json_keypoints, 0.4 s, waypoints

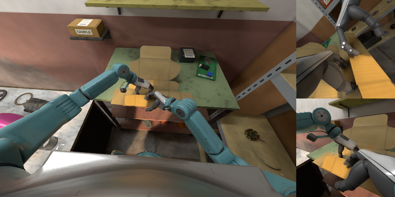R 415 30 856, -10 71 -70, 99 14 0, 58, tips 15 10 124, 21 84 126, 5 81 125. L 514 58 817, 1 0 -100, -23 97 0, 59, tips 16 -10 125, 21 -85 125, 4 -84 125. Base. Head 4 57. Camera 139 5 1339, 54 4 -84, 7 -100 0
{"right": {"points": [426.8, -54.8, 940.3, 376.9, 24.5, 855.9, 453.8, 35.2, 856.1], "thumb": [14.9, 9.8, 124.4], "index": [21.2, 83.7, 125.6], "middle": [4.7, 81.2, 124.9]}, "left": {"points": [512.7, 57.7, 937.3, 504.8, 96.4, 817.2, 523.2, 19.1, 817.4], "thumb": [15.6, -9.8, 124.7], "index": [21.4, -84.5, 125.4], "middle": [4.2, -83.8, 125.3]}, "base": [0.0, 0.0, 0.000], "head": [0.070, 0.998]}

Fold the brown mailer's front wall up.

{"right": {"points": [430.8, -55.9, 937.7, 379.9, 23.1, 852.9, 459.9, 33.5, 852.9], "thumb": [14.9, 9.2, 124.2], "index": [20.7, 83.9, 124.9], "middle": [3.8, 87.9, 125.4]}, "left": {"points": [511.5, 60.7, 919.1, 502.3, 99.4, 799.1, 520.4, 22.1, 799.1], "thumb": [15.6, -10.8, 124.8], "index": [21.3, -83.1, 125.4], "middle": [3.4, -86.2, 126.5]}, "base": [0.1, -0.1, 0.000]}
